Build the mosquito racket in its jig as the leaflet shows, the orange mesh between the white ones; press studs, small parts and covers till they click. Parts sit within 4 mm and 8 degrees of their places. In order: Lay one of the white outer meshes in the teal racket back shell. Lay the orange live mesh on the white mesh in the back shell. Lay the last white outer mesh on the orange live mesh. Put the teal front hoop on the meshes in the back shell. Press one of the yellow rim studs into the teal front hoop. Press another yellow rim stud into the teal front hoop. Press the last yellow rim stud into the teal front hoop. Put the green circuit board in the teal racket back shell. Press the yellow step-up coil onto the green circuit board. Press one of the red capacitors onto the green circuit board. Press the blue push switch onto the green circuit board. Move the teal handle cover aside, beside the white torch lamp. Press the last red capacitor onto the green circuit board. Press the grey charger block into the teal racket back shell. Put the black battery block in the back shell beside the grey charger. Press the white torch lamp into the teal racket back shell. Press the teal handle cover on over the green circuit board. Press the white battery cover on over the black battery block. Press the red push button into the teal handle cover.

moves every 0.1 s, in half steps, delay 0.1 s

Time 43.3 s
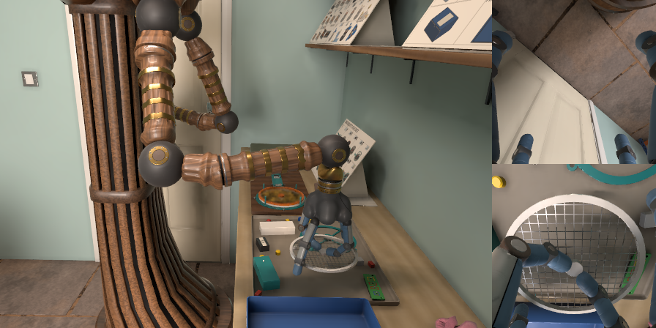C518 R555627477501600500576499435016t500482663i621500674m500518663r379500674e452565465 L390647728500600500499500400195t500610679i610500679m500390679r390500679e480584678

R486474591500466502500e514498500
R484492601502466502500e517504508
R484498601502466500500e519506510
R484498601502466500500e523506511
R484498601500466502500e529506513
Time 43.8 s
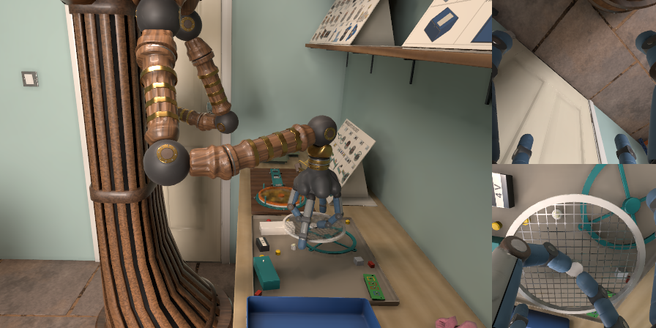C518 R552622502500600500593499462016t500482663i621500674m500518663r379500674e455564465 L390647728500600500499500400195t500610679i610500679m500390679r390500679e480584678

R484498601500466502500e532504516
R484500601502466500500e536504516
R485500599502466500500e538504516
R487498599502466500500e544504521
R484498601502466500500e547504526
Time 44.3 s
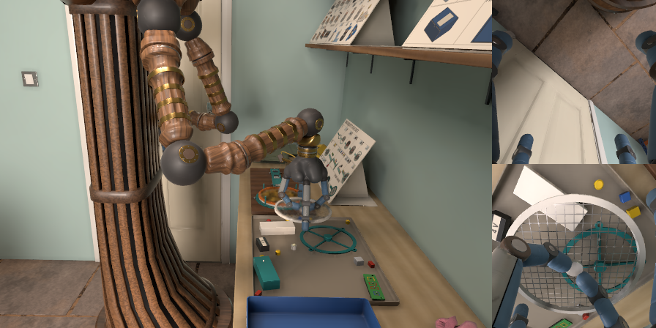C518 R548622530500600499600500494016t500482663i621500674m500518663r379500674e464566469 L390647728500600500499500400195t500610679i610500679m500390679r390500679e480584678

R484498601502466500500e549504528
R485498599500466500500e553504532
R485500599500466500500e554502536
R485500599502466500500e554502540
R485500599502466500500e555502545
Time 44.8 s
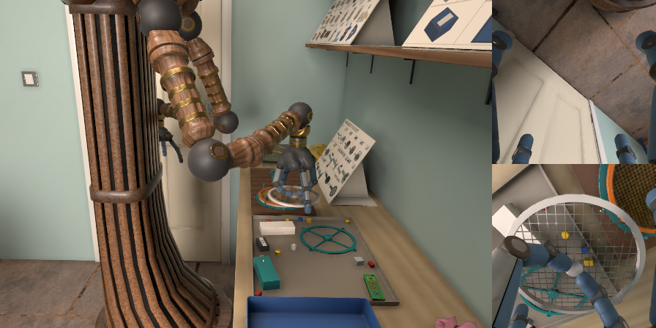C518 R544622558500600499596501527016t500482663i621500674m500518663r379500674e478566477 L390647728500600500499500400195t500610679i610500679m500390679r390500679e480584678

R485498599502468500500e557502549
R485498599502468498500e556500553
R485498599502466498500e556498557
R485500599502466500500e555496561
R486508591502468500500e548494560
